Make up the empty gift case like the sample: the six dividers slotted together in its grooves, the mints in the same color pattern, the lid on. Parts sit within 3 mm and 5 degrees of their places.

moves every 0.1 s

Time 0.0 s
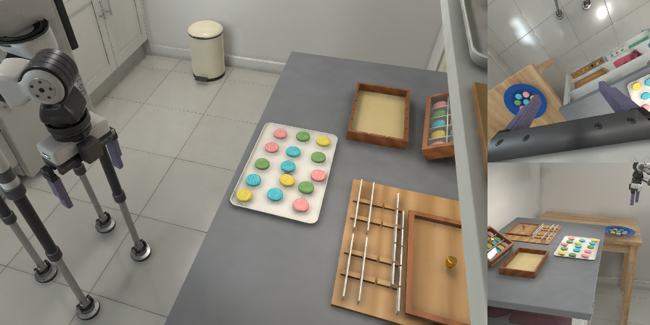C543 R428635380500600500558500582110e339594389

hold
B503501502
B512505508
B525510517
B538516526
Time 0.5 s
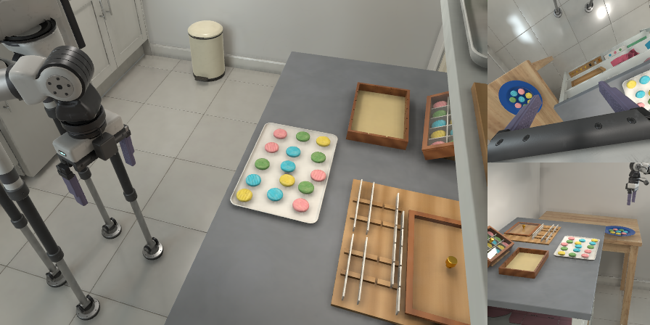C543 R437634381500600500555500583110e346594388

B548520533
B555524538
B560526542
B563527544
B563527544
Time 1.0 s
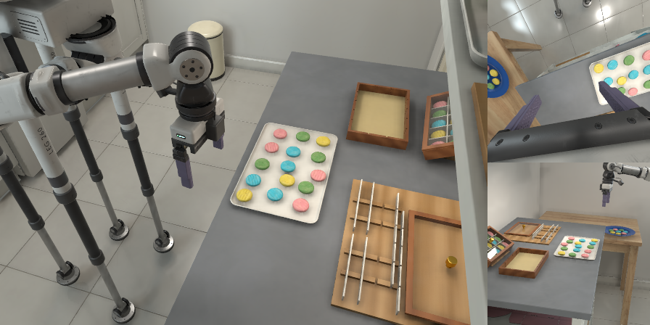C543 R484635393500600500543500590110e390594387

B560526542
B554523538
B546519532
B536515524
B524510516
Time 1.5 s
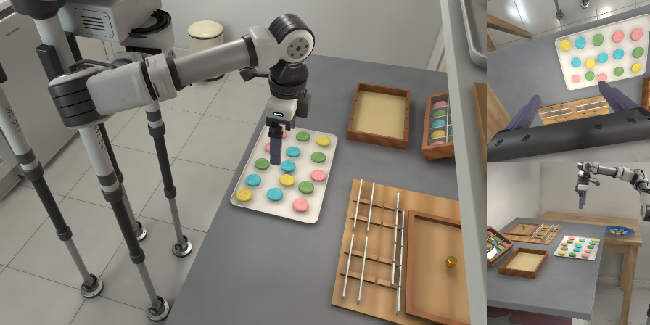C543 R521635407500600500533500594110e432593391

B511505508
hold
hold
hold
hold
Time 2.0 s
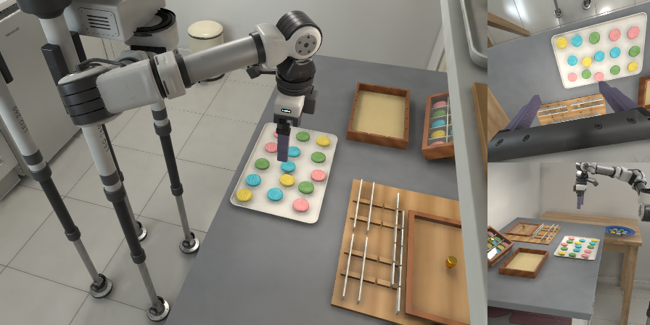C543 R523635408500600500532500595110e436593391

hold
hold
R509505499500503500460
R519510499500507500460
R526514498500512500460
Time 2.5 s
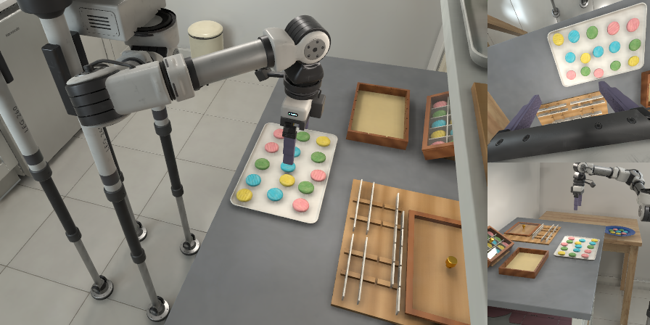C543 R528637408500600500538500593110e439594391

R528514498500517500500
R529515498500519500500
R530515498500520499460
R530515498500520499460
R529515498500520500460
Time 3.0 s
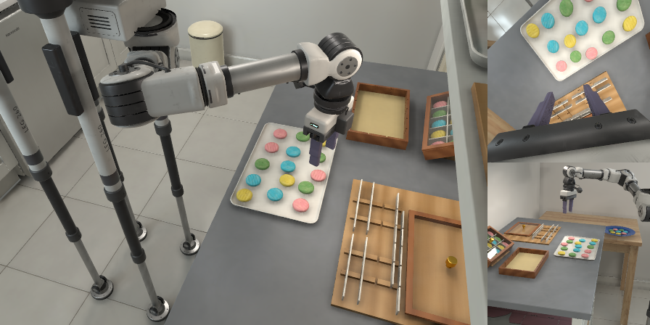C543 R542645407500600501566500575049e452594391

R529515498499520500460
R530515498499520500500
R530515498500520499500
R529515498500520499500
R529515498500520499500
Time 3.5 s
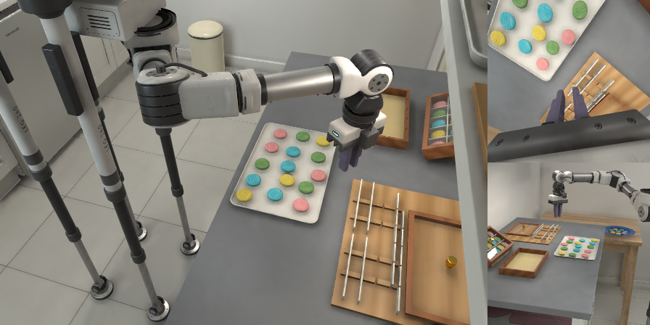C543 R557652406500600500588500548016e466596393

R529515498500519500500
R530516498500519500500
R530516498499520500500
R531516498499520499500
R532517498500519499500
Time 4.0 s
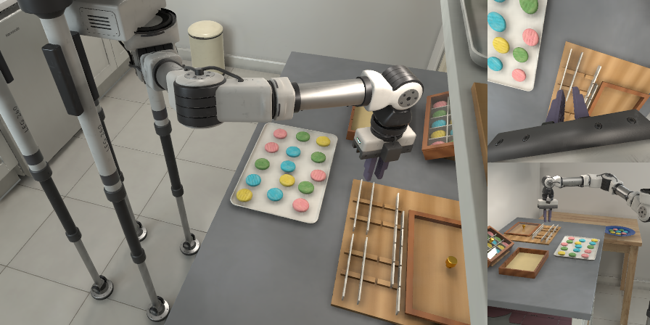C543 R572660404500600500599500515016e481600397

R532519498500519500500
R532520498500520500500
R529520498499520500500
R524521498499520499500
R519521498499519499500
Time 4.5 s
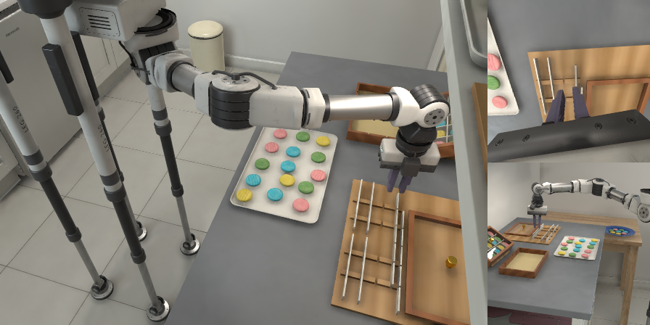C543 R586670403500600500598500481016e495607404

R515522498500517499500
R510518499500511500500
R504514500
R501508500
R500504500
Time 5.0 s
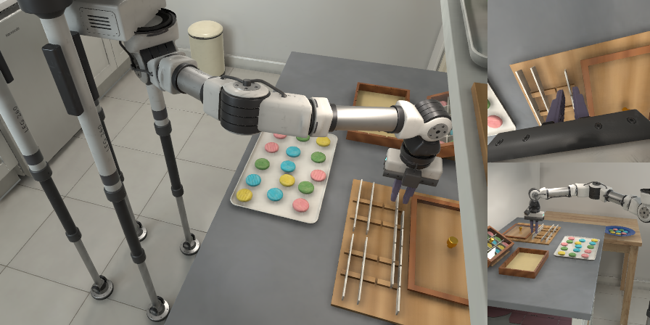C543 R590677403500600500595500468016e500612406

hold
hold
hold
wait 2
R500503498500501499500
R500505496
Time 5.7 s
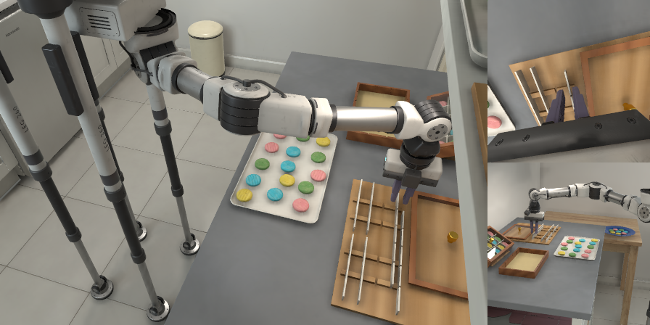C543 R590678403500600500595500468016e500612406

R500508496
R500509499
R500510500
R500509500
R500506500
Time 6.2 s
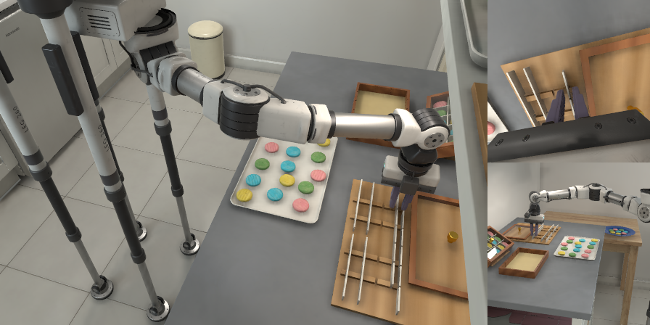C543 R590682402501600500595499468016e500614405

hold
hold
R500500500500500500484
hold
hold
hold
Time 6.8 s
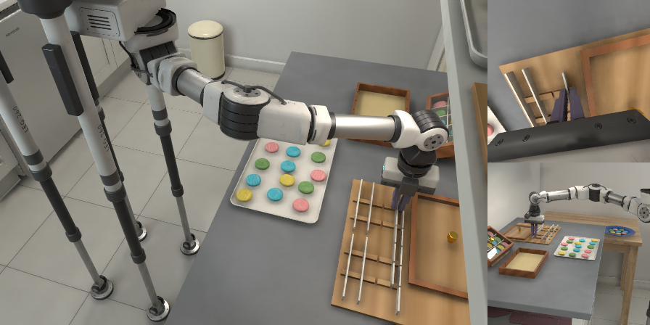C543 R590683402501600500595499468003e500614405

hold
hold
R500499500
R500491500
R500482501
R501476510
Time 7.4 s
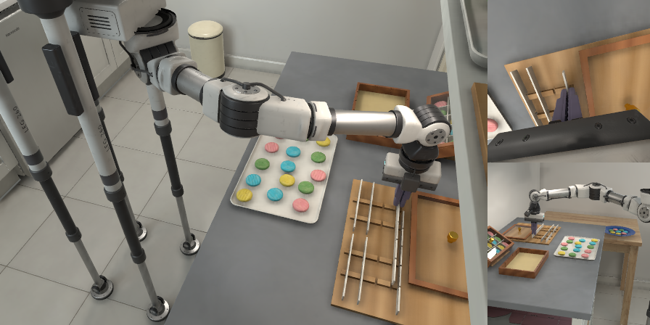C543 R590678402501600500595499468002e499613405

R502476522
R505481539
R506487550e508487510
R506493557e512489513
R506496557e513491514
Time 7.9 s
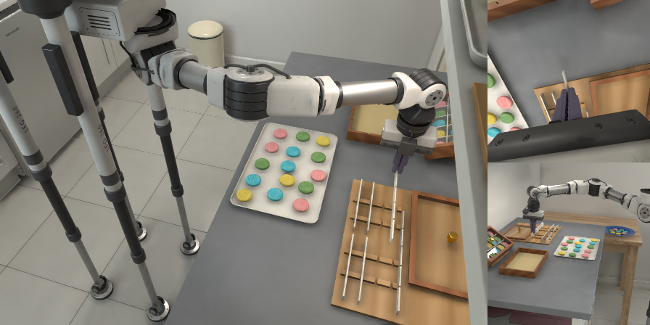C543 R592671424501600500595499468002e502606409

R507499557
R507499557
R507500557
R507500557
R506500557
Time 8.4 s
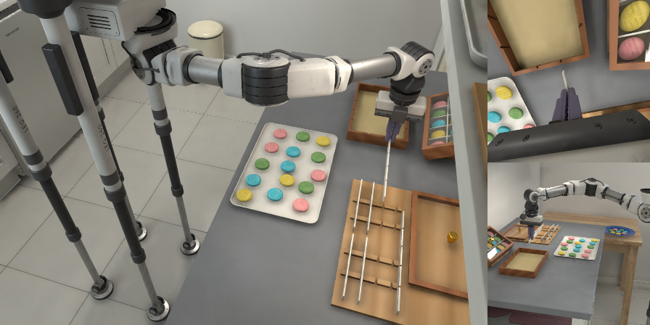C543 R596671453501600500595499468002e511605418

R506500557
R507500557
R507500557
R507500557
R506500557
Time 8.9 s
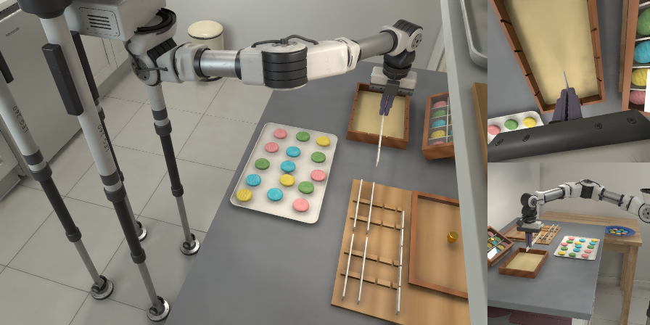C543 R599671481500600500595500468002e521605433

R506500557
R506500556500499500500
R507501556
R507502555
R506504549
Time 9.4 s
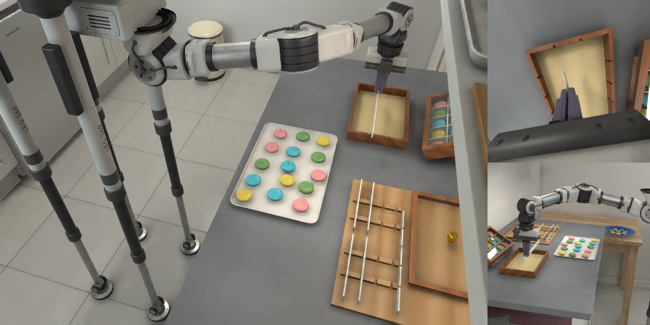C543 R602671506500600500595500468002e530607453

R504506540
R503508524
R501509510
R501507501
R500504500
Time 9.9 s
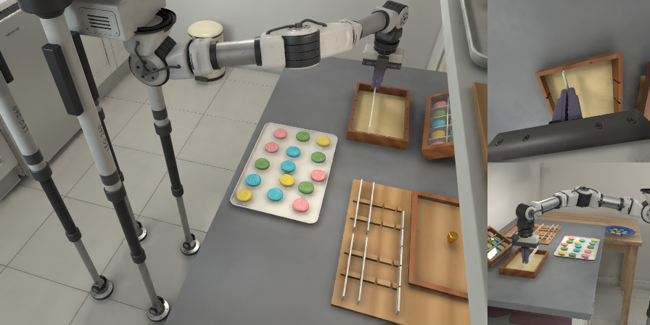C543 R604675518500600500595500468002e532610462

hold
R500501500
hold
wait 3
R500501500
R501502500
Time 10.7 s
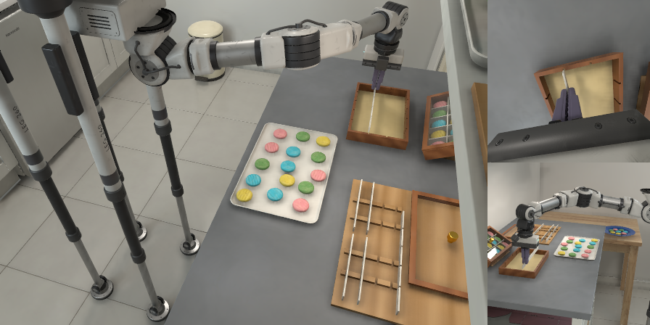C543 R604675518500600500595500468002e533611462

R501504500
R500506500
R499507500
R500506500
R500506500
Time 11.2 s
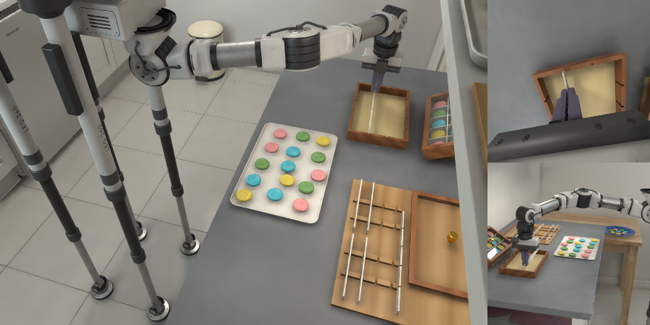C543 R604677518500600500595500468002e533612462

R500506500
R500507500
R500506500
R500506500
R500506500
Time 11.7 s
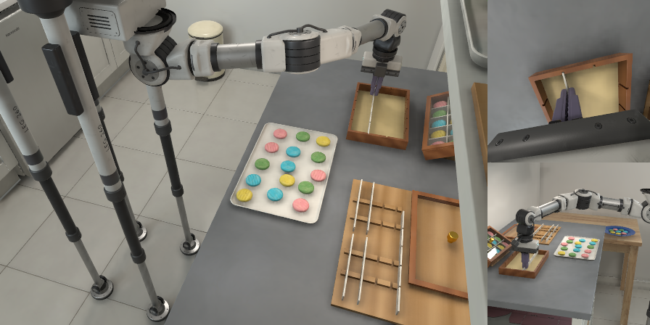C543 R604681518500600500595500468002e533613462

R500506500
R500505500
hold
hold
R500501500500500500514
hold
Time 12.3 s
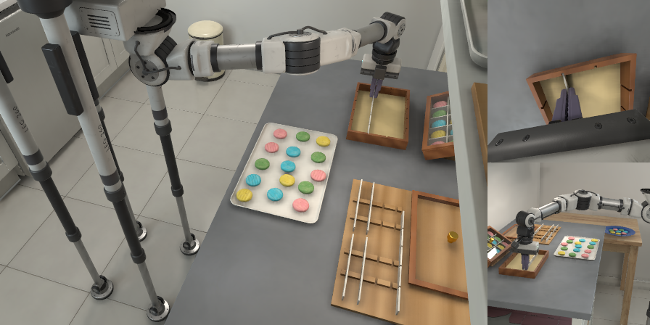C543 R604683518501600500595499468002e533614462

hold
hold
hold
hold
R500498500
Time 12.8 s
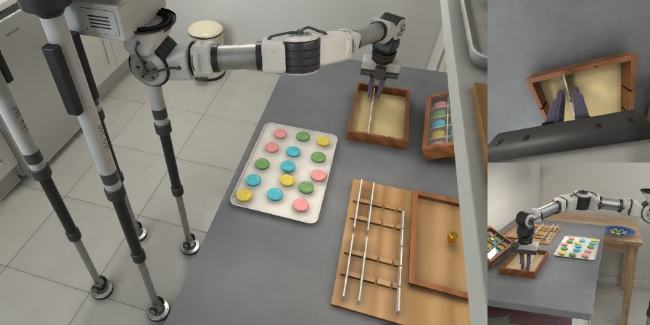C543 R604683518500600500595500468016e533614462

R500492500
R500485499500500500496
R499481491
R497481480
R495486464
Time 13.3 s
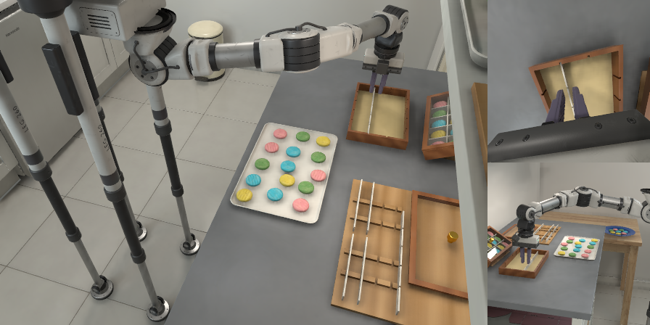C543 R603675513501600500595499468013e532611459

R493490452
R492495444
R492497443
R492499443e481492460
R492500443
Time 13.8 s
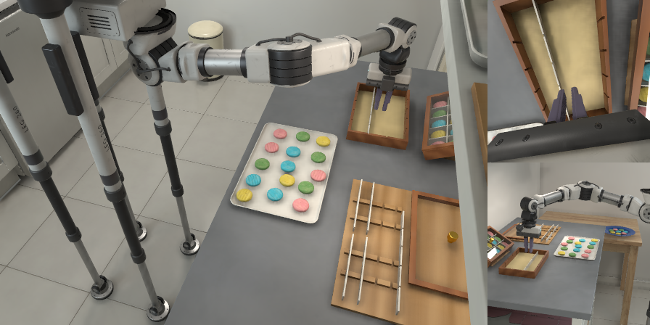C543 R599673485501600500595499468012e524606438

R492500442
R492500442
R492500443
R492500443
R492500443
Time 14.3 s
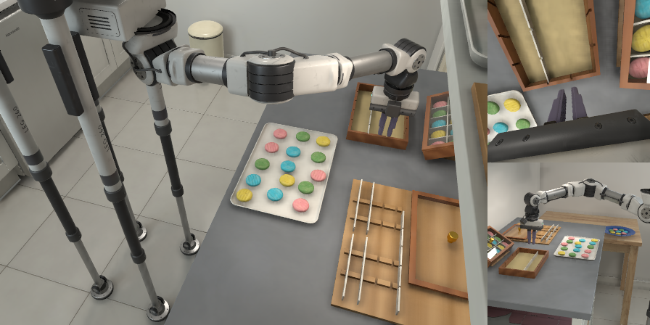C543 R595673456501600500595499468012e514605421

R492500442500501500500
R492500443
R492500443
R492500443
R491500443
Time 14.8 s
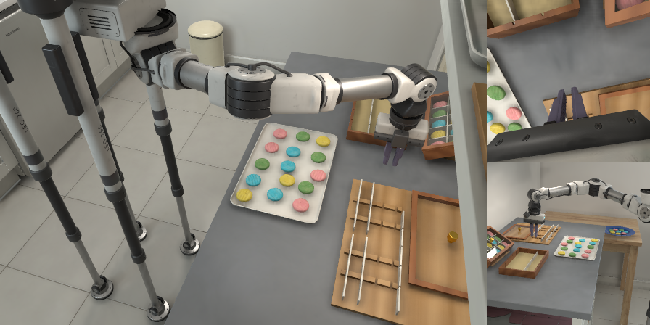C543 R591673428501600500595499468012e503606410

R491500443
R492501443
R492501442
R492500442
R492500443
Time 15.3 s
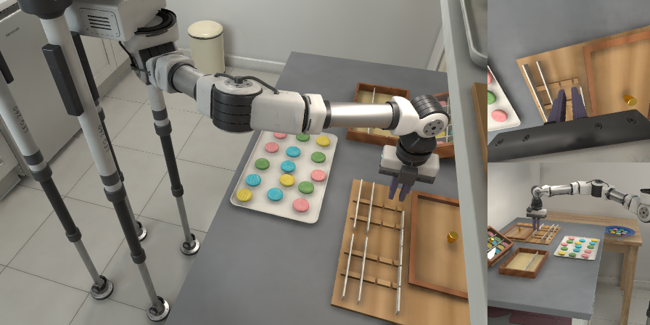C543 R586673399501600500595499468012e496609404

R492500443
R492501444
R492501445
R493502451
R494504459
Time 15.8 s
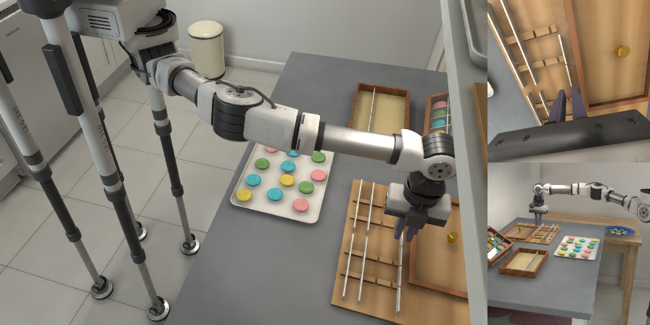C543 R582674372501600500595499468012e496613403

R497506475
R499507487
R500506496
R500504498
hold
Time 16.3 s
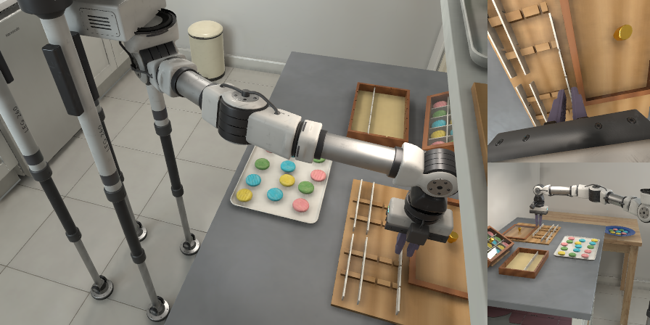C543 R582677367501600500595499468012e499616404

hold
hold
R500504500
R500508501
R500511501
R500511500
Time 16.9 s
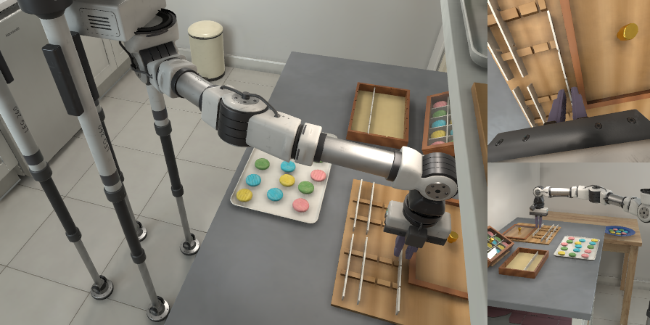C543 R582680367501600500595499468012e499617404

R500510500
R500510500
hold
R500503500
hold
R500500500500501500488
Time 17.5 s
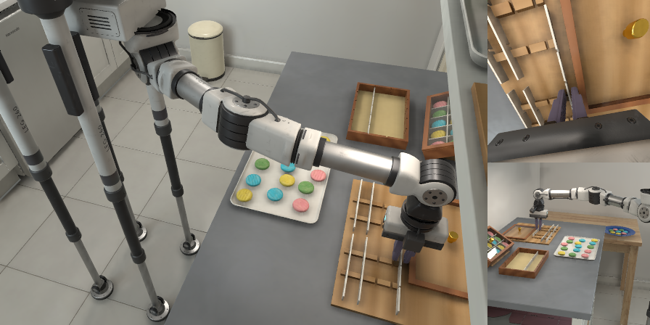C543 R582683367501600500595499468012e499619404

hold
hold
hold
hold
hold
R500495500
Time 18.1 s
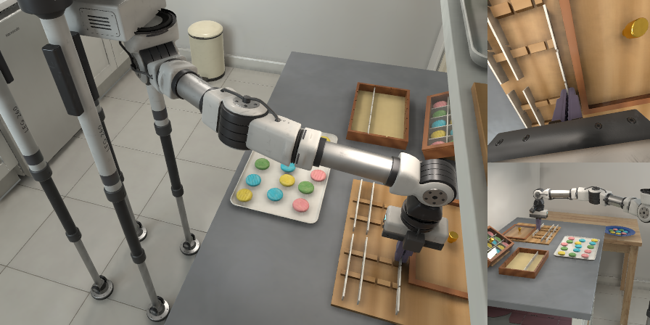C543 R582683367501600500594499467002e499619404

R500486500
R501478506
R504475516
R507478530
R509484544
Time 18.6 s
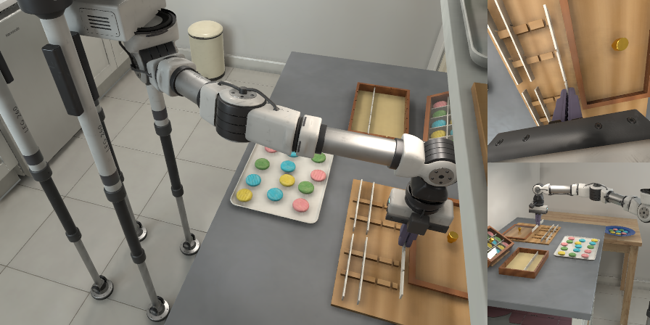C543 R583674373501600500594499467002e497613404

R511491553
R512495556
R512497557501499500500
R512498557e508490508
R512500557
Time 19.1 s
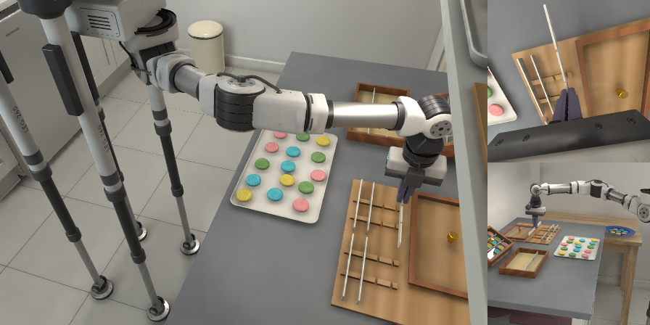C543 R589671400501600500595499468002e498608405

R512500557
R512500556
R512499556
R512500557
R512500557
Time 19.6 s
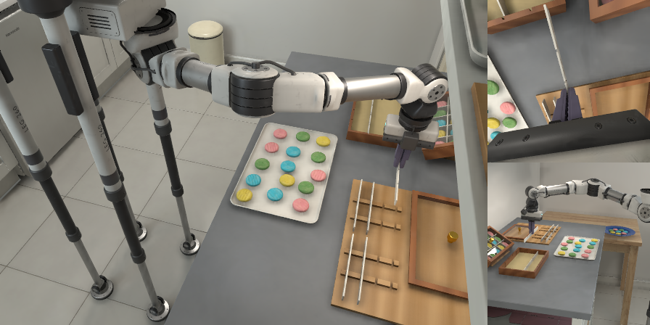C543 R595671429501600500595499468002e506606413

R512500556
R512500556
R512500556
R512500557
R512500556500499500500
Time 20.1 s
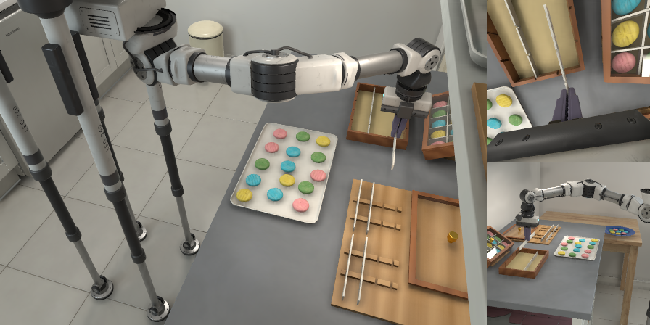C543 R601671457501600500595499468002e516606425

R512501556
R512501556
R512501556
R511502552
R509505545
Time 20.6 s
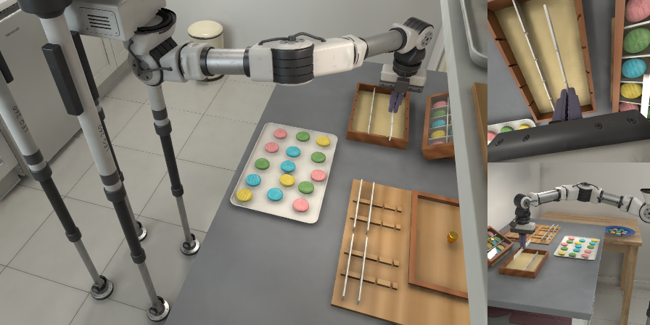C543 R607671485500600500595500468002e527608443

R507507531
R504509516
R502508505
R500505500
R500502500
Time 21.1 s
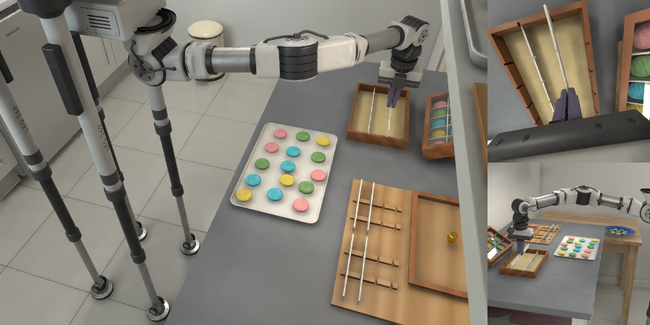C543 R609675493501600500595500468002e530611450

hold
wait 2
R500501500
R500503500500500501500
R500505500
R500506500
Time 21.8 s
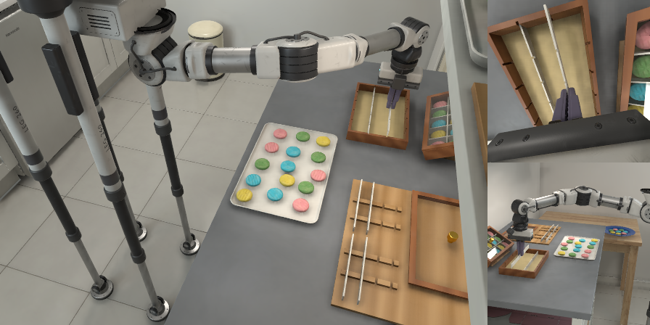C543 R609676493500600500595500468002e530611450

R500506500
R499506500
R499506500
R500506500
R500506500
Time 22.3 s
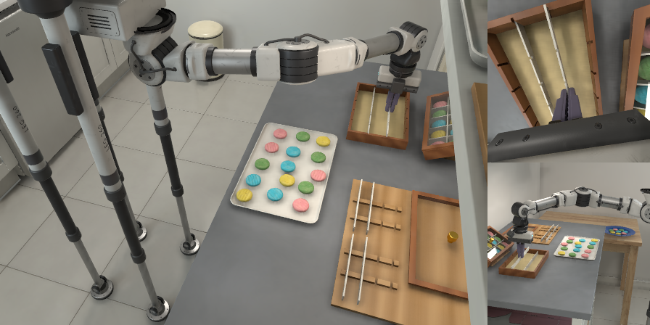C543 R609679493500600500595500468002e530613450

R500506501
R500506500
R500506500
R500506500
R500505500
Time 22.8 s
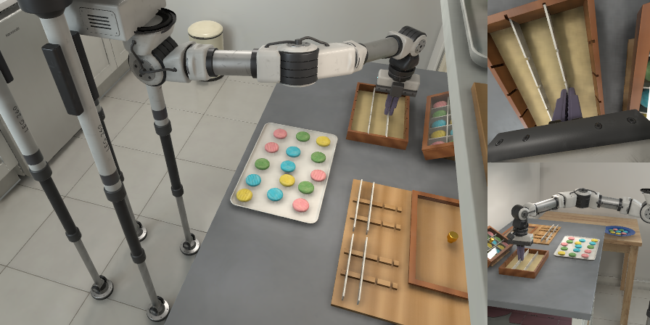C543 R609682493500600500595500468002e530614450

R500504500
hold
R500501500
hold
hold
R500500500500500500514
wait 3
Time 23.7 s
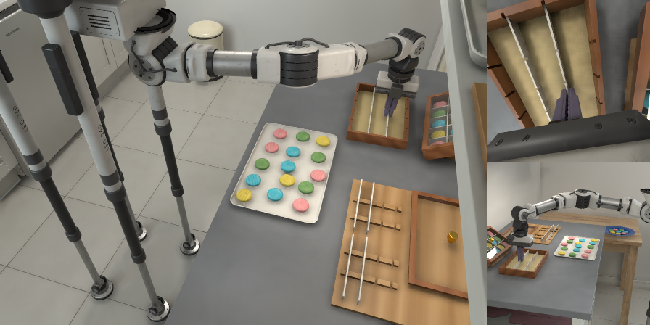C543 R609683493500600500595500468002e530615450

hold
hold
R500496500
R500489500
R498482495
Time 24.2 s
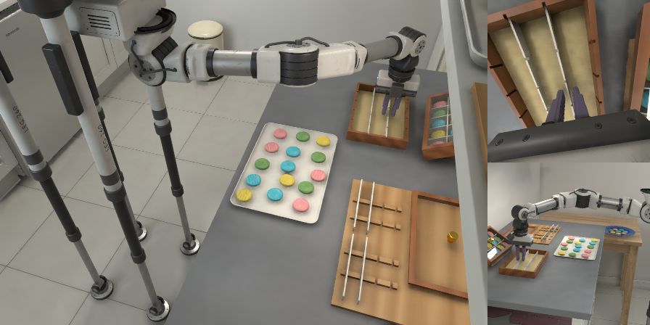C543 R609682493500600500595500468016e530614450

R495479486
R490482472
R484488458
R480493448
R479496445
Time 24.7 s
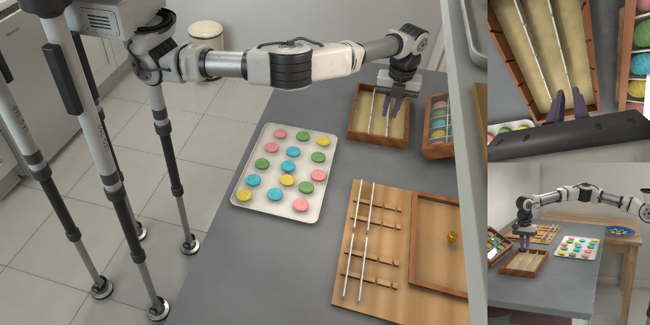C543 R603674478500600500595500469016e523608436

R479498445
R479499445e472491462
R479500444500501500500
R479500444
R479500445
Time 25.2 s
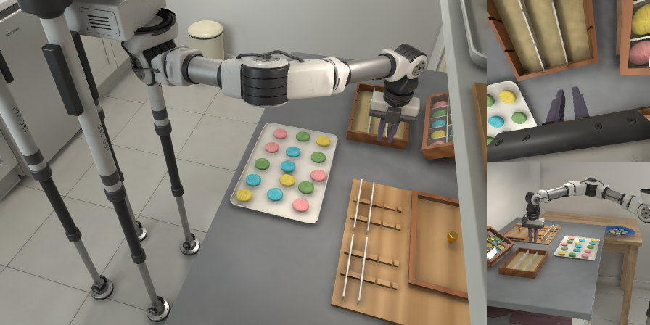C543 R592673450500600500595500468016e509605416

R479499445
R479500444
R479500444
R479501445
R479501445
